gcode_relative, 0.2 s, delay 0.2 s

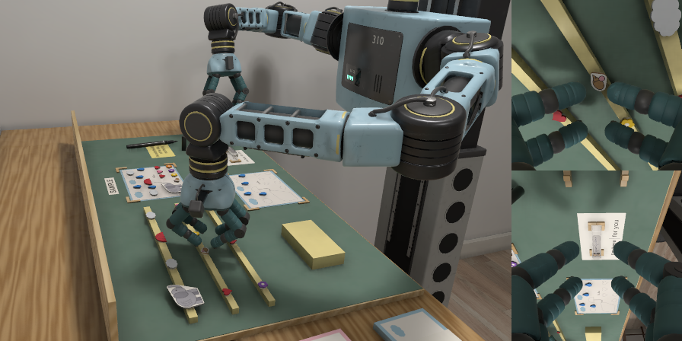R 337 -278 132, -1 26 -97, -100 0 0, 28, tips 19 -22 131, 19 22 131, -19 22 131, -19 -22 131. L 525 193 29, -4 -6 -100, 87 -50 0, 14, tips 19 15 110, 19 -16 109, -19 -15 109, -19 15 109. Base. Camera 737 875 451, -36 -85 -37, -93 37 5

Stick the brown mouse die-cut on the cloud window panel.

T2 G91 G1 X0.4 Y0.2 Z-0.4 A0.0 B0.0 C0.0 S14.4
